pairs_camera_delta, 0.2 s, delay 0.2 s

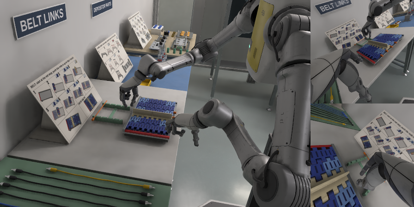R -136 5 1332, -5 88 47, -93 13 -34, 5, tips 16 35 134, 17 66 136, 7 47 80, -11 43 71. L 112 128 1032, -2 72 69, 84 38 -38, 104, tips 9 10 133, 26 -110 135, 7 -113 135, -11 -44 71. Base. Camera 729, 6 -87 -48

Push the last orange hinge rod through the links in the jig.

R: position x=-102 y=-1 z=-6 rotation rx=-0.7 ry=+22.4 rz=+12.9 grip=+1 thumb thumb_x=+0 thumb_y=+0 thumb_z=+0 index index_x=+0 index_y=+1 index_z=-1 middle middle_x=+0 middle_y=+0 middle_z=+0 ring ring_x=+0 ring_y=+0 ring_z=+0 | L: position x=+0 y=+0 z=+0 thumb thumb_x=+0 thumb_y=+0 thumb_z=+0 index index_x=+0 index_y=-2 index_z=+0 middle middle_x=+0 middle_y=+0 middle_z=+0 ring ring_x=+0 ring_y=+0 ring_z=+0 | base forward=+0 left=+0 turn_left=+0.0
